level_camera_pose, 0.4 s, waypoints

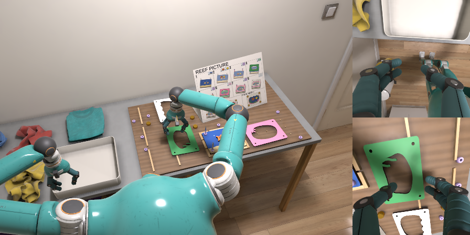R -46 1080 990, -8 100 -3, -99 -8 -14, 57, tips 0 -38 145, 12 37 147, -12 36 147. L -479 989 632, 0 100 0, 97 0 26, 38, tips 0 28 145, 12 -27 147, -12 -27 147. Base. Camera 1174, -3 71 71, 100 4 0
R488770498492600497401492486057t500500500i500500500m500500500 L380747408500600500597500526038t500500500i500500500m500500500 B500500500

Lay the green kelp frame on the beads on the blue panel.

R483774496492600496403491476058i500501500m500501500 Li500500499m500500499
